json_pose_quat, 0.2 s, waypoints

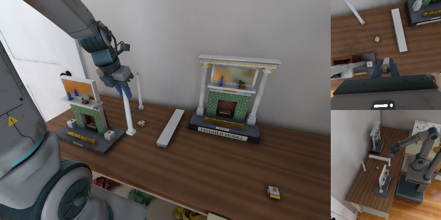R 433 88 266, 37 -4 -93, -9 -100 1, 19. Base. Camera -16 -258 525, 79 33 -52, 37 -93 -2
{"arm": {"position": [0.433, 0.088, 0.266], "rotation": [0.011, 0.981, -0.045, 0.190], "gripper": 0.019}, "base": [0.000, 0.000, 0.000]}

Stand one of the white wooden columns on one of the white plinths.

{"arm": {"position": [0.427, 0.143, 0.268], "rotation": [0.007, 0.981, -0.023, 0.190], "gripper": 0.000}}
